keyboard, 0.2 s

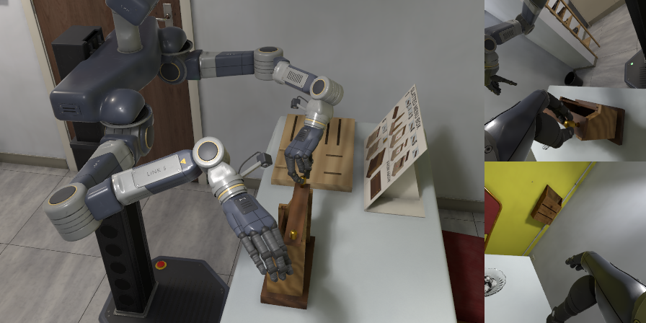R 31 708 661, 21 91 -36, 47 -42 -78, 96, tips 15 -12 123, 21 106 124, 4 106 125, -13 107 122, -28 104 102. L 136 814 1066, 15 97 -21, 79 1 61, 10, tips 14 -31 124, 24 -55 126, 6 -57 125, -11 -43 56, -22 -42 51. Base. Camera 1084, -2 58 81, 100 3 0

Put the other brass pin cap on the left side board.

L> a1 f4 w2 j1 x10
